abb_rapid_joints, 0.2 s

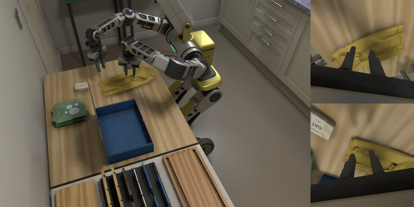R joints 115 7 -109 51 -54 90 89, 546 -38 102, -3 13 -99, -74 -66 -7, 33. L joints 129 35 -106 101 -56 85 124, 406 107 132, 3 -11 -99, 88 -46 7, 32. Torso joints 230. Base. Camera 613 1231 1052, -21 -67 -71, -95 32 -2
T_ROB_R: MoveAbsJ [114.6,7.0,-109.4,51.1,-54.3,89.8,89.0], vmax, fine, tool0;
T_ROB_R: g_MoveTo 32.6;
T_ROB_L: MoveAbsJ [129.3,34.6,-106.4,101.1,-56.0,85.2,124.2], vmax, fine, tool0;
T_ROB_L: g_MoveTo 32.1;
Set_torso [230.3];
Set_base [0.0,0.0,0.0];

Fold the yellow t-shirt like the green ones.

T_ROB_R: MoveAbsJ [114.6,6.9,-109.4,51.1,-54.3,89.8,89.2], vmax, fine, tool0;
T_ROB_L: MoveAbsJ [129.3,34.4,-106.5,101.0,-56.0,85.2,124.4], vmax, fine, tool0;
Set_base [-0.2,0.0,0.0];
